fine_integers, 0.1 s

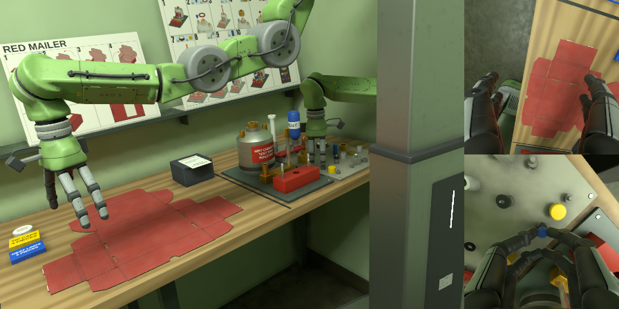R 290 19 34, 0 0 -100, -79 61 0, 10, tips 18 -12 147, 18 14 146, -18 6 143, -18 -6 143. L 73 764 179, 0 0 -100, 92 40 0, 126, tips 18 74 147, 18 -74 147, -18 -74 147, -18 74 147. Base. Camera -633 701 458, 88 -35 -31, -41 -91 -12
28994,1854,3366,-13774,28199,5,1020,1843,-1177,14669,1842,1442,14623,-1842,580,14349,-1842,-580,14348,7268,76352,17924,17253,26244,-25,12610,1842,7400,14657,1842,-7408,14653,-1842,-7407,14654,-1842,7408,14654,0,0,0

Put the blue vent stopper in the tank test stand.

30071,2211,6738,-14023,28085,-6,0,1843,323,13969,1842,-658,13723,-1842,-620,13749,-1842,586,13791,7262,76350,17931,17251,26241,-17,12610,1843,7402,14656,1842,-7410,14652,-1842,-7410,14652,-1842,7410,14652,5,-2,0
